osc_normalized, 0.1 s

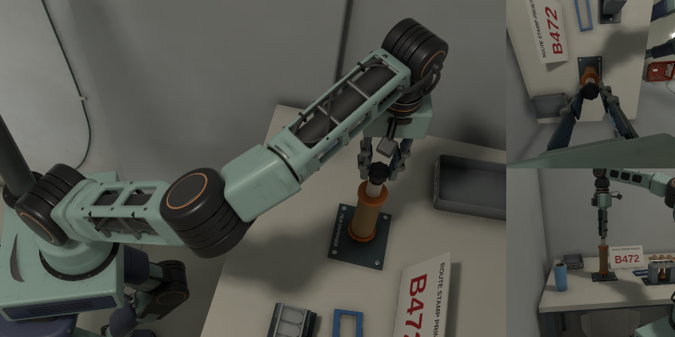R 579 -10 245, 0 1 -100, -98 18 0, 35. Base. Camera 294 -576 1116, 7 56 -83, 99 -12 -1

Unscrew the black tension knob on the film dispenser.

[0.000, -0.003, 0.000, 0.000, 0.002, 0.335, 1.00, 0.000, 0.000, 0.000]
